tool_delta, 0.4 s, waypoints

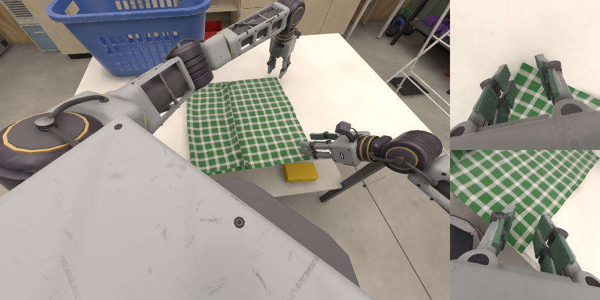R 278 476 319, -43 71 55, 80 1 61, 41. L 231 481 723, 10 99 13, 79 0 -61, 45. Camera 533, 0 85 53, 100 0 0

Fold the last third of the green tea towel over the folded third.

R483501517501501501500 L496501524
